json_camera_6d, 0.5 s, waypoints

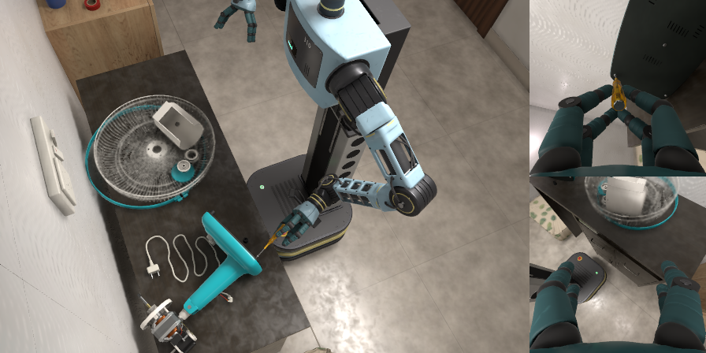R -105 -514 1675, -32 86 39, -89 -42 19, 112, tips 19 -66 131, 19 66 131, -19 66 131, -19 -66 131. L 52 182 1403, -71 67 -23, -25 7 97, 7, tips 18 11 131, 19 -12 130, -19 -6 130, -19 5 130. Camera 2234, 4 -47 -88
{"right": {"position": [-0.105, -0.514, 1.675], "rotation": [-0.330, 0.286, -0.899, -0.886, -0.421, 0.191], "gripper": 0.112, "thumb": [0.019, -0.066, 0.131], "index": [0.019, 0.066, 0.131], "middle": [-0.019, 0.066, 0.131], "ring": [-0.019, -0.066, 0.131]}, "left": {"position": [0.052, 0.182, 1.403], "rotation": [-0.663, -0.740, -0.113, -0.247, 0.074, 0.966], "gripper": 0.007, "thumb": [0.018, 0.011, 0.131], "index": [0.019, -0.012, 0.130], "middle": [-0.019, -0.006, 0.130], "ring": [-0.019, 0.005, 0.130]}}

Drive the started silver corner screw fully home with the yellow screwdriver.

{"right": {"position": [-0.105, -0.514, 1.674], "rotation": [-0.331, 0.288, -0.899, -0.886, -0.422, 0.191], "gripper": 0.112, "thumb": [0.019, -0.066, 0.131], "index": [0.019, 0.066, 0.131], "middle": [-0.019, 0.066, 0.131], "ring": [-0.019, -0.066, 0.131]}, "left": {"position": [0.049, 0.186, 1.401], "rotation": [-0.665, -0.738, -0.114, -0.248, 0.074, 0.966], "gripper": 0.000, "thumb": [0.018, -0.012, 0.118], "index": [0.021, 0.023, 0.107], "middle": [-0.019, 0.025, 0.108], "ring": [-0.019, -0.025, 0.107]}}
